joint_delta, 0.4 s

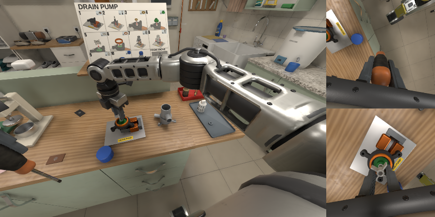R joints 90 0 -97 63 93 -84 112, 497 42 111, 0 0 -100, -76 -65 0, 23. L joints 111 59 -78 132 -60 104 125, 280 200 287, -2 -1 -100, -74 67 1, 29. Torso joints 456. Base. Head -20 44. Camera 117 -28 473, 68 -25 -69, -34 -94 0

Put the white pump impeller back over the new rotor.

R491499497498494507499477 L500500500500500500500471 B500500500 E501500
